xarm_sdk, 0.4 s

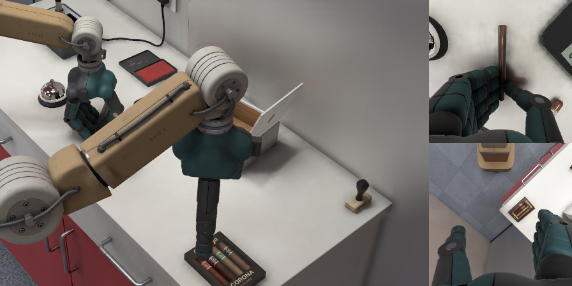R 625 71 350, 0 0 -100, 0 100 0, 156, tips 0 -96 181, 43 93 184, 14 93 184, -14 93 184, -43 93 184. L 305 639 27, 1 0 -100, 100 -7 1, 11, tips 0 22 180, 43 -15 184, 14 -15 184, -14 -15 184, -43 -15 184. Camera 647 -777 1239, -2 75 -66, 100 6 5
right.set_servo_cartesian([625.5, 70.7, 350.0, -179.9, -0.2, 179.8])
right.set_gripper_position(850)
right.move_thumb(0.0, -95.8, 180.6)
right.move_index(42.7, 92.8, 183.7)
right.move_middle(14.2, 92.8, 183.7)
right.move_ring(-14.2, 92.8, 183.7)
right.move_little(-42.7, 92.8, 183.7)
left.set_servo_cartesian([304.7, 639.4, 26.8, 179.4, -0.1, 86.1])
left.set_gripper_position(60)
left.move_thumb(0.0, 21.8, 180.0)
left.move_index(42.7, -14.9, 183.5)
left.move_middle(14.2, -14.9, 183.5)
left.move_ring(-14.2, -14.9, 183.5)
left.move_little(-42.7, -14.9, 183.5)

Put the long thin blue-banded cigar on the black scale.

right.set_servo_cartesian([625.8, 71.0, 349.8, -179.9, -0.1, 179.8])
left.set_servo_cartesian([318.6, 648.6, 53.8, 178.7, -1.9, 85.4])
left.set_gripper_position(0)
left.move_thumb(0.0, 15.8, 178.2)
left.move_index(42.7, -11.6, 182.5)
left.move_middle(14.2, -11.6, 182.5)
left.move_ring(-14.2, -11.6, 182.5)
left.move_little(-42.7, -11.6, 182.5)
